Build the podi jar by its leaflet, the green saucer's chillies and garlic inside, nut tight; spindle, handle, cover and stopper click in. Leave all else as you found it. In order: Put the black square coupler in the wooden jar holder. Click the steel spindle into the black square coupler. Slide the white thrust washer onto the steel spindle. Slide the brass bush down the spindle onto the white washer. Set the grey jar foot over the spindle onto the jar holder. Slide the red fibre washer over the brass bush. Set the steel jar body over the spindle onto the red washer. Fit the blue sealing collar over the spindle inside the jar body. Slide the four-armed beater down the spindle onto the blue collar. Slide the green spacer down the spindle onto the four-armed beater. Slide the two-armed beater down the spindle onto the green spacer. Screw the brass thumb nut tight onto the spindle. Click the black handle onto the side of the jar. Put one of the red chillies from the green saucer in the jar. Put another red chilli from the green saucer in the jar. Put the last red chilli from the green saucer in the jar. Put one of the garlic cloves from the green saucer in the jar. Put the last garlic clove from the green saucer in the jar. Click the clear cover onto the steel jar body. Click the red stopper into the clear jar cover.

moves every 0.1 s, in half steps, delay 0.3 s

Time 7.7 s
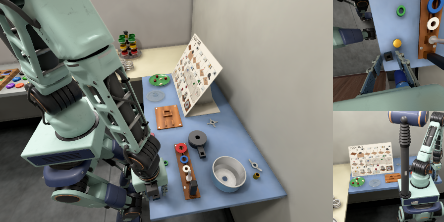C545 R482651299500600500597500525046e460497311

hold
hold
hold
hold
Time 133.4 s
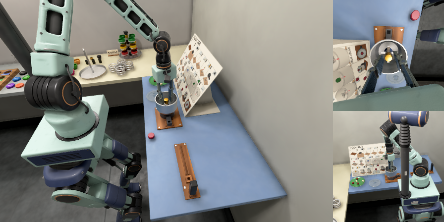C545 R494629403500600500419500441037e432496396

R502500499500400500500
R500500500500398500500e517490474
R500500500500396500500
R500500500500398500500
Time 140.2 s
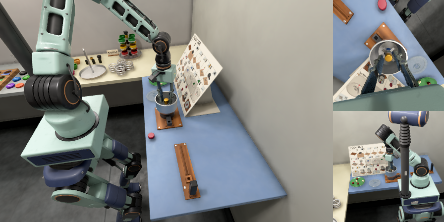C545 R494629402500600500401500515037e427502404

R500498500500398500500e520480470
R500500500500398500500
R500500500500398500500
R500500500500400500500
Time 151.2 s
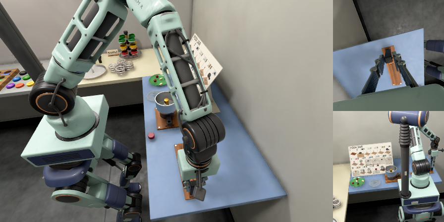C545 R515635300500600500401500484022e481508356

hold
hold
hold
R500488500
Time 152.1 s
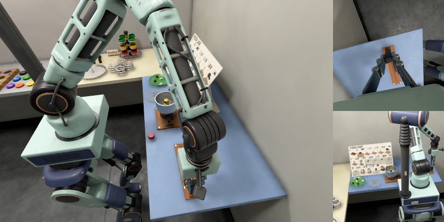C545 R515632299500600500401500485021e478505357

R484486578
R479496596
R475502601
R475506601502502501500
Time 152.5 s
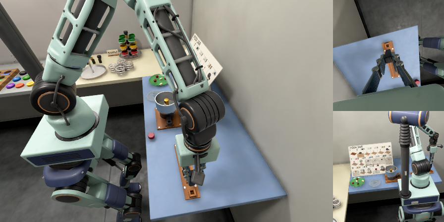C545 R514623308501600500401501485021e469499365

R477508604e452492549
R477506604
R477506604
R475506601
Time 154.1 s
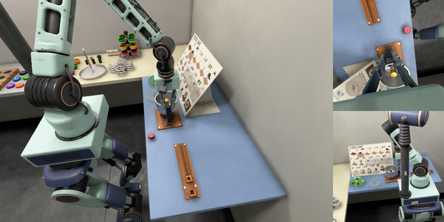C545 R496627384500600500401500486021e433497396

R501508496
R502514494500502500500
R503518497
R500520500
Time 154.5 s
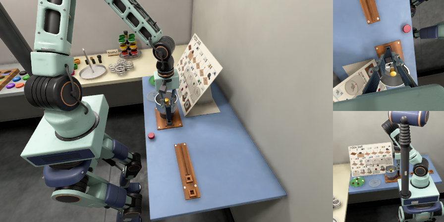C545 R496627385500600500401500486021e433496396

R500520500
R500520500
R500520500
R500522500
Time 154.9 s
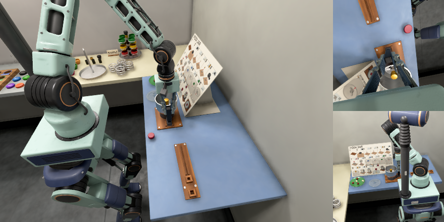C545 R496631384500600500401500487021e436498397

R500528500
R500534500
hold
hold
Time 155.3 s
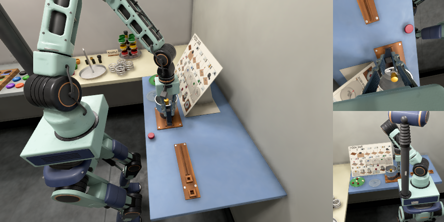C545 R496633384500600500401500487021e439500398

R499526502
R498516501
R498508499
R498500499
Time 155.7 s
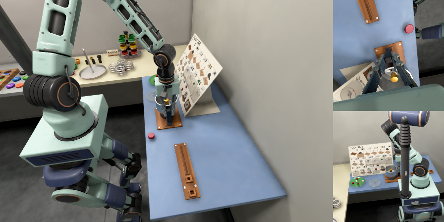C545 R496633384500600501401501487021e438499398

R500498500
hold
hold
R500496500
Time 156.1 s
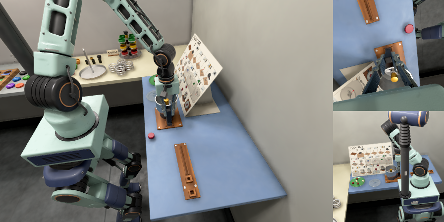C545 R496633384500600500401500487021e437499397

hold
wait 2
R500502500
R500506500500500500513
hold
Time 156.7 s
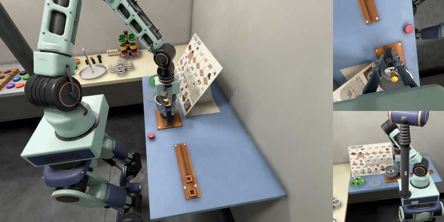C545 R496633384500600500401500487021e437499397

hold
hold
hold
hold
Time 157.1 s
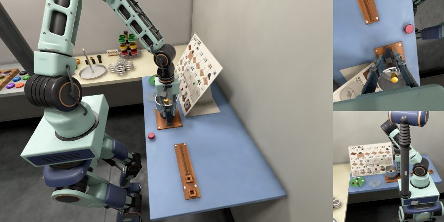C545 R496634384500600500401500487034e438499398

R500490500
R500478500
R498456499
R500436500
R499424502500498500500e456472472
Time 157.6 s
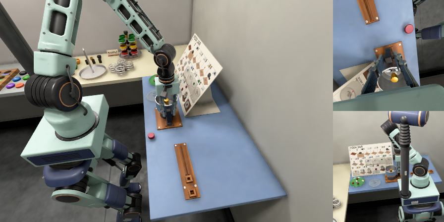C545 R496632384500600500401500487034e436498397

R500422508499492502500e456474472
R498438531499484502500e462484480
R498462555500478500500e474494497
R496488578498470499500e486506515
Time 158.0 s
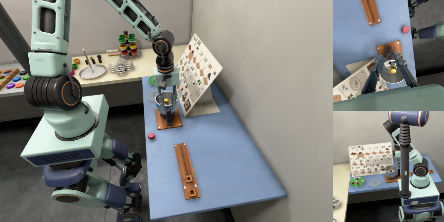C545 R496618384501600500401501486034e427492390

R495508590498466501500e495516528
R496520594500466500500e502524533
R496524594502464501500e503526536
R494526592502464501500
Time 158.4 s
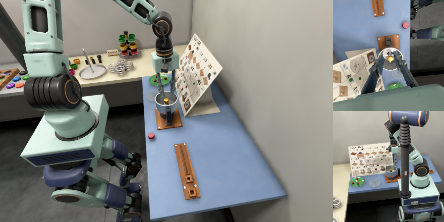C545 R496611398500600499406500467034e423493393

R496528592502464501500
R496528594502464501500
R496528594502464499500
R496528592502464499500
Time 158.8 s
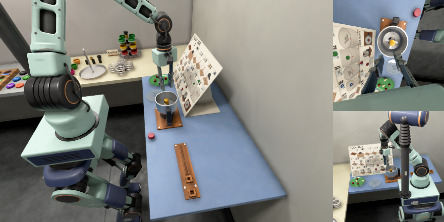C545 R495617418500600499418499443034e424499401

R496528594502464501500
R496528592502466501500e508544539
R494528592502464499500
R494526592502464499500
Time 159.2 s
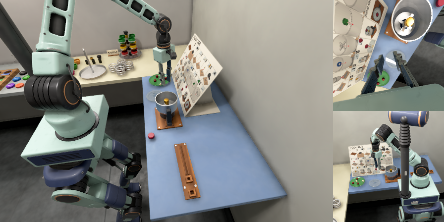C545 R494623439500600499437499422034e427507409

R496526592502464501500
R497528590500466500500
R495528590501466498500
R494528592502464499500
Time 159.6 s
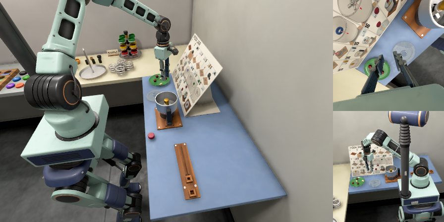C545 R493629459500600499460499408034e430518417

R497530588502466501500
R499536576502470501500
R499538560502476501500
R499530535504484499500
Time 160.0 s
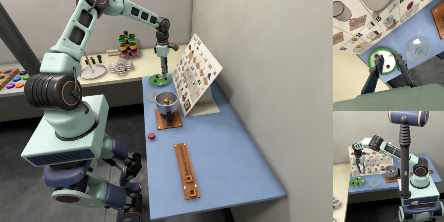C545 R492635479500600499486499401034e435533424

R500522516502492499500
R499510504
R499504502502500501500
hold
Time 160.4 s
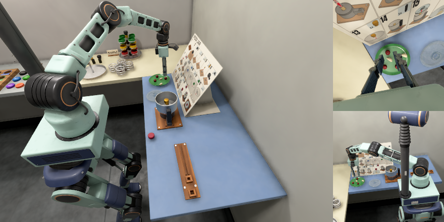C545 R492643490500600499502499400034e439543427

hold
R502508499e495508503
R505518497
R503530497
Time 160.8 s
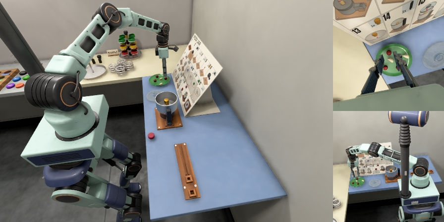C545 R491643490500600500502500400034e439543427

R502532499
R500526500
R500516500
R500506500
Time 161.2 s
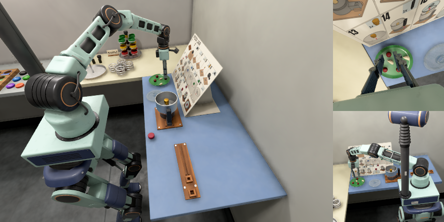C545 R492648490500600500502500400034e439546428

R500502500
R500500500500500500484
R500500500
hold
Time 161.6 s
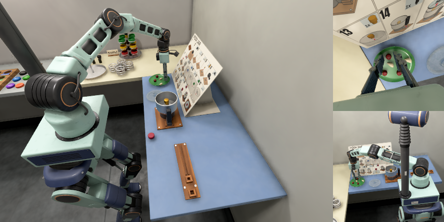C545 R492651490500600500502500400034e440547428

hold
hold
hold
R500490500
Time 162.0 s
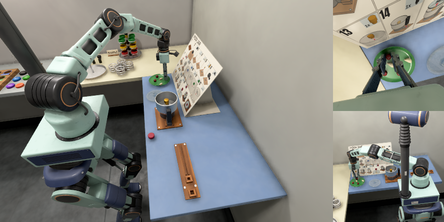C545 R492651490500600500502500400019e440547428

R500476500
R501454498
R500436492
R502430468500496500500
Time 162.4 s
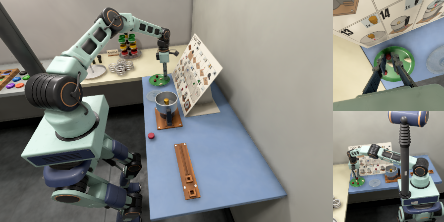C545 R492649490500600500502500400019e439546427

R506432439500494500500
R507446417500494500500
R508460405498494499500e481422464
R510470397498492501500e483430462
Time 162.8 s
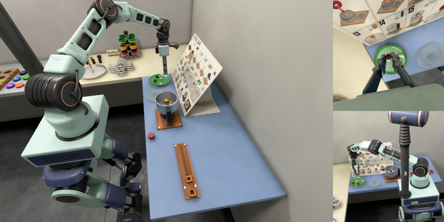C545 R493636485500600500504500400019e438537425

R508474399498492501500
R511478395498494499500
R509478395498494499500
R508478399498494501500
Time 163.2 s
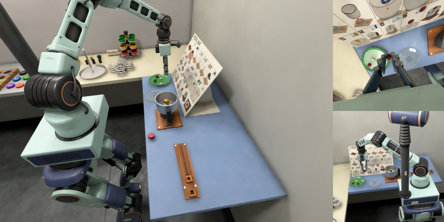C545 R494628464500600501510501400019e433518417

R510478397498494501500
R511478395498492499500
R510478397498492499500e499460450
R510478399498494501500e498464452
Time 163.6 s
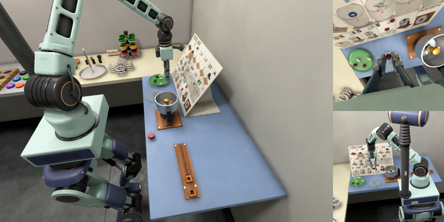C545 R496622438500600501515501401019e433502402

R508480399498494501500e503466449
R507490409498494499500e505474456
R507502427498496499500e508484469
R505512456e509496488
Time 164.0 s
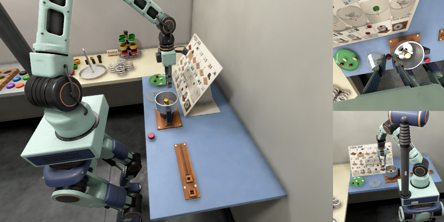C545 R498617416500600501521501402019e434493390

R504516476e508504502
R500510492
R501504498
hold
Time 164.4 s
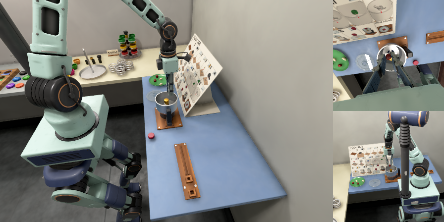C545 R499619404500600500522500403019e435491386

hold
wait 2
R502510501
R502524499
R502542499
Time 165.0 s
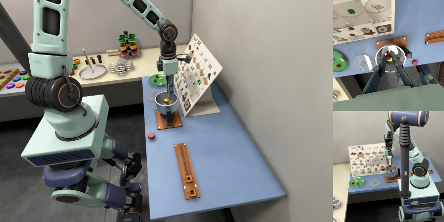C545 R499620404500600500522500403019e436491386

R500556500
R500558500
R500550500
R500536500
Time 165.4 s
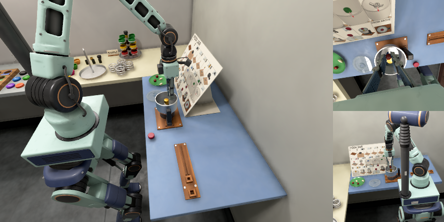C545 R500626404500600500522500403019e440495390

R500520500502498501506
R498510499
R500502500500500500500
R500500500
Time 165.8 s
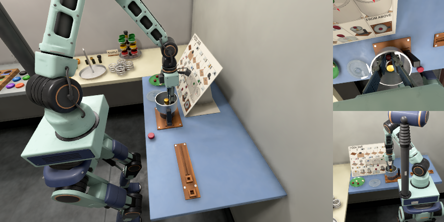C545 R500636404500600500523500403019e444499393

hold
hold
hold
hold
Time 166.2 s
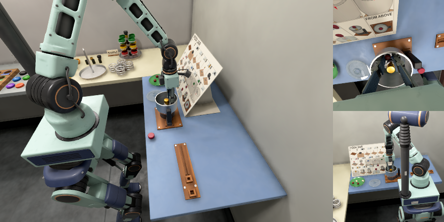C545 R500637404500600500523500403025e445499393

R500488500
R500474500
R500452500
R500432500e462472478
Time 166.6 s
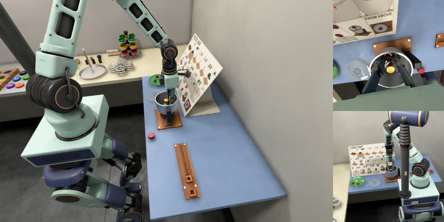C545 R500637404500600500523500403025e444499393

R498426499
R498432506500502500500
R495454526500508500500
R489478549499512502507
